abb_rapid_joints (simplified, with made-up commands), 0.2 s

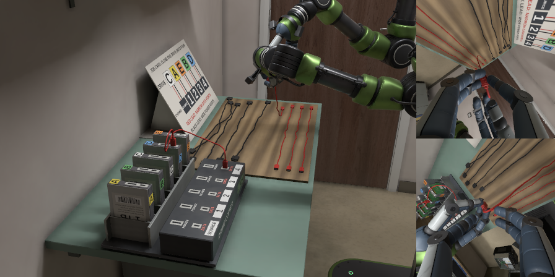R joints -25 -1 128 26 -70 153, 474 33 297, 27 27 -92, -52 -77 -37, 31, tips 0 -25 145, 12 24 147, -12 24 146. L joints 4 -5 113 70 -65 149, 497 51 262, 8 -75 -65, 77 -37 52, 5, tips 0 11 146, 12 -8 147, -12 -13 147. Torso joints 785. Base. Camera 319 1389 690, 24 -87 -43, -97 -26 -2
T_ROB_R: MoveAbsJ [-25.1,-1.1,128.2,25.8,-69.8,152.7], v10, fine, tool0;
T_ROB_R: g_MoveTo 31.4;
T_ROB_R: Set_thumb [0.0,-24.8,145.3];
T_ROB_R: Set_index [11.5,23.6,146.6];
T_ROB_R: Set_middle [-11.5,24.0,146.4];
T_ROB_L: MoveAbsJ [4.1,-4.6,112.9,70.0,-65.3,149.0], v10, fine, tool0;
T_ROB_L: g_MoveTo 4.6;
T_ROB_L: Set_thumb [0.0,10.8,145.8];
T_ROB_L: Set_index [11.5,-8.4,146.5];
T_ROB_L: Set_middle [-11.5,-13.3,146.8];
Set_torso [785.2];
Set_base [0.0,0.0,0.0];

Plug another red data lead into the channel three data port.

T_ROB_R: MoveAbsJ [-25.4,-2.1,124.8,26.3,-65.8,150.9], v100, fine, tool0;
T_ROB_R: g_MoveTo 31.8;
T_ROB_R: Set_thumb [0.0,-24.6,145.6];
T_ROB_R: Set_index [11.5,24.4,146.8];
T_ROB_R: Set_middle [-11.5,24.3,146.5];
T_ROB_L: g_MoveTo 0.0;
T_ROB_L: Set_thumb [0.0,6.6,144.4];
T_ROB_L: Set_index [11.5,-8.3,146.6];
T_ROB_L: Set_middle [-11.5,-4.7,143.8];
Set_base [0.0,-0.1,0.0];
